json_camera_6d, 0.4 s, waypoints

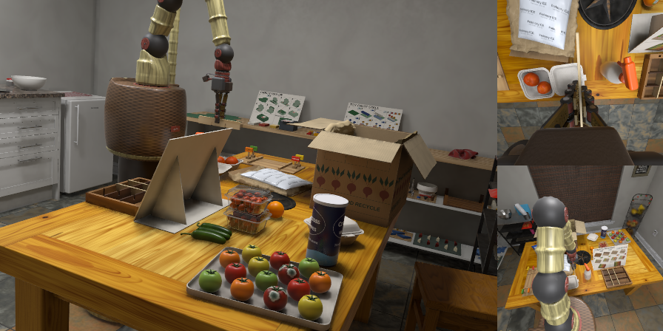R -132 -202 1945, -10 97 23, -42 17 -89, 4. Base. Camera 1302, 11 -97 -22
{"arm": {"position": [-0.132, -0.202, 1.945], "rotation": [0.902, 0.189, -0.388, -0.419, 0.166, -0.893], "gripper": 0.004}, "base": [0.000, 0.000, 0.000]}

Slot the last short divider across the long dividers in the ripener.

{"arm": {"position": [-0.208, -0.199, 1.811], "rotation": [0.902, 0.191, -0.388, -0.418, 0.154, -0.896], "gripper": 0.000}, "base": [0.000, 0.000, 0.000]}
